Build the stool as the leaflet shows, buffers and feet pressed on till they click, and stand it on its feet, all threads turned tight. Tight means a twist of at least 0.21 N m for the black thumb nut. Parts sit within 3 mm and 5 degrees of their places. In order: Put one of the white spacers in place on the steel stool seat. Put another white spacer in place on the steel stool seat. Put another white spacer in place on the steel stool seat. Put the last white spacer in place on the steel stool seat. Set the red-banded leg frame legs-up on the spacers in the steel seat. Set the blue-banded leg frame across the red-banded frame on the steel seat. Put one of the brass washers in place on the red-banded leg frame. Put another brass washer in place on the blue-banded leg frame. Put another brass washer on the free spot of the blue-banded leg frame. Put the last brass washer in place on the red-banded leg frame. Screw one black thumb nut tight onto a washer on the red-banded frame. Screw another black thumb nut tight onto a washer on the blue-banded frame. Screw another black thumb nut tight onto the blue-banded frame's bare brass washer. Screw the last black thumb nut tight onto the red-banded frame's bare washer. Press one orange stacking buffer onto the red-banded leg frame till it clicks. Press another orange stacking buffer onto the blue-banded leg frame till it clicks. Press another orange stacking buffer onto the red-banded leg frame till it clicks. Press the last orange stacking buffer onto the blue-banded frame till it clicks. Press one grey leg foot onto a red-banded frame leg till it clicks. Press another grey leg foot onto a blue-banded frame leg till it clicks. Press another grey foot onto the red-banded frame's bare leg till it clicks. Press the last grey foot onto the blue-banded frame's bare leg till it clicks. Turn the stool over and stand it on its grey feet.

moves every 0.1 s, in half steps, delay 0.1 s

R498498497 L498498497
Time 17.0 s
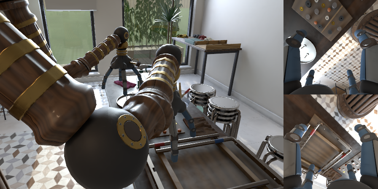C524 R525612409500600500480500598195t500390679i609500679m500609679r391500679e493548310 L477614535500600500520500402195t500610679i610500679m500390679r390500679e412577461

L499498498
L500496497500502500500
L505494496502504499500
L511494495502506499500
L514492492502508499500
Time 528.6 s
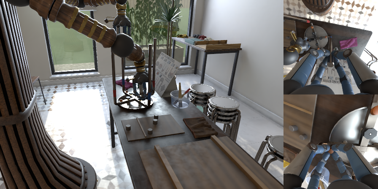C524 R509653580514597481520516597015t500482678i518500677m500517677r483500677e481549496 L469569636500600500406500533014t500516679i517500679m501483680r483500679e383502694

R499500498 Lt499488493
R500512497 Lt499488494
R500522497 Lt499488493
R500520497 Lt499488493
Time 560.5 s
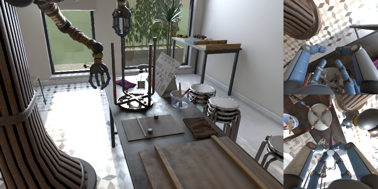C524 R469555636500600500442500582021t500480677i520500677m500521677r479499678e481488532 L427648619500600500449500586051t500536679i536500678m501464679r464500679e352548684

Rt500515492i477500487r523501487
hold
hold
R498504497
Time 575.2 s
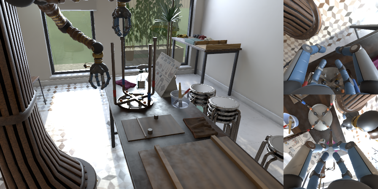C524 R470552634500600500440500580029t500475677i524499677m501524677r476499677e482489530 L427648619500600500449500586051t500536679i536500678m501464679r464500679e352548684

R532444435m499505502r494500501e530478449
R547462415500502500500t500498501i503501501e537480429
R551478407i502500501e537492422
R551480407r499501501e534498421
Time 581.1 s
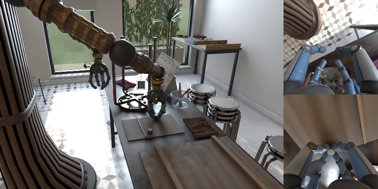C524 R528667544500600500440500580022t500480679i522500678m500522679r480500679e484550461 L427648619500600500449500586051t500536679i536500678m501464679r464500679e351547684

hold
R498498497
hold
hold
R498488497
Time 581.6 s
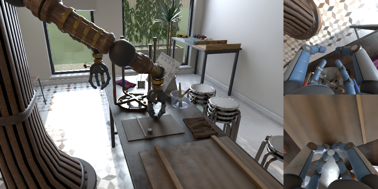C524 R528667544500600500440500580021t500481678i521500678m500521679r480500678e484550461 L427648619500600500449500586051t500536679i536500678m501464679r464500679e351547684

R498476497
R499464498
R499452498
R491430494
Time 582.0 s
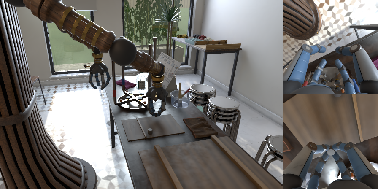C524 R528661544500600500440500580021t500481678i521500678m500521679r480500678e485548459 L427648619500600500449500586051t500536679i536500678m501464679r464500679e351547684

R484412492e518458467
R480402492e519452469
R478398494e516454471
R476398498e515454477
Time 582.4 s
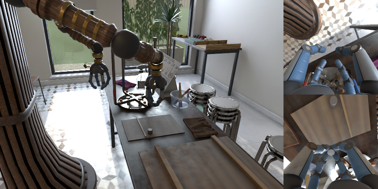C524 R524638543501600500440500580021t500481678i521500678m500521679r480500678e489537449 L427648619500600500449500586051t500536679i536500678m501464679r464500679e351547684

R476398500e514454482
R475398503500502503500e513454488
R475398503e514454492
R473398507e514454495
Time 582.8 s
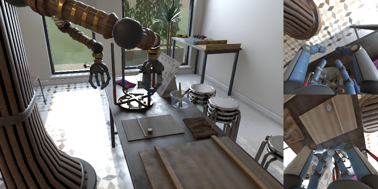C524 R520619543501600500441500581021t500481678i521500678m500521679r480500678e491529444 L427648619500600500449500586051t500536679i536500678m501464679r464500679e351547684

R471398508e514454502
R473398510e512456503
R471400511e513454508
R471400511e513452511
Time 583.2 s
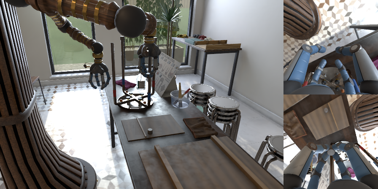C524 R513594546501600500441500581021t500481678i521500678m500521679r480500678e494516443 L427648619500600500449500586051t500536679i536500678m501464679r464500679e351547684

R471400514e512452513
R470400517e512450516
R468402518e511454522
R466402517e510450525
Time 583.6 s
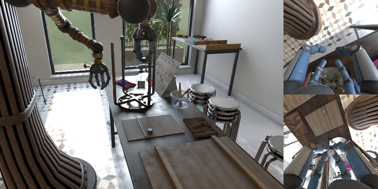C524 R508574549500600500441500581021t500481678i521500678m500521679r480500678e496507444 L427648619500600500449500586051t500536679i536500678m501464679r464500679e351547684

R462404520
R458406523
R451410525
R445418530r525499485e508452541 Le503502498
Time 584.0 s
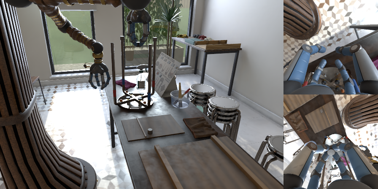C524 R497551554500600500441500581021t500481678i521500678m500521679r480500678e498494451 L427648619500600500449500586051t500536679i536500678m501464679r464500679e351548684

R438426534e505452545
R429442541
R421460547
R416482551
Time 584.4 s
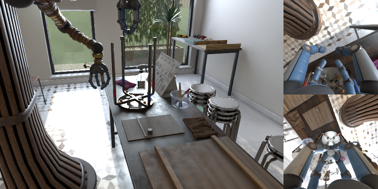C524 R484539563500600500441500581021t500481678i521500678m500521679r480500678e499487459 L427648619500600500449500586051t500536679i536500678m501464679r464500679e351548684

R413504550e501494570
R418518547
R424524542
R444530528
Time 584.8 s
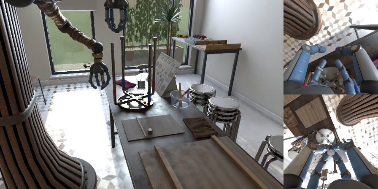C524 R464541575500600499441501581021t500481678i521500678m500521679r480500678e499485479 L427648619500600500449500586051t500536679i536500678m501464679r464500679e351548684

R467530516
R485518506
hold
hold
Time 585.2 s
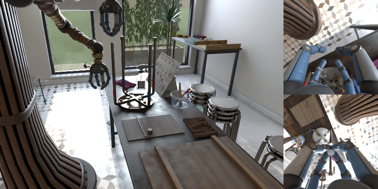C524 R460545578500600500441500581021t500481678i521500678m500521679r480500678e499488483 L427648619500600500449500586051t500536679i536500678m501464679r464500679e351548684

hold
R498514497
R497530500
R497536500e499516506
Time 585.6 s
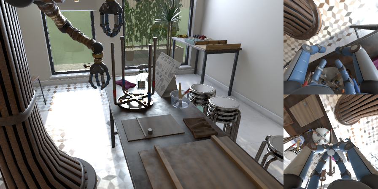C524 R459548578500600500441500581021t500481678i521500678m500521679r480500678e499489482 L427648619500600500449500586051t500536679i536500678m501464679r464500679e351548684

R497534500e500512503
R496526498
R496518495
R499514496
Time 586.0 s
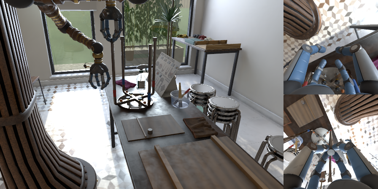C524 R459555579500600500441500581021t500481678i521500678m500521679r480500678e499492483 L427648619500600500449500586051t500536679i536500678m501464679r464500679e351548684

R498512497
R498508497
hold
hold
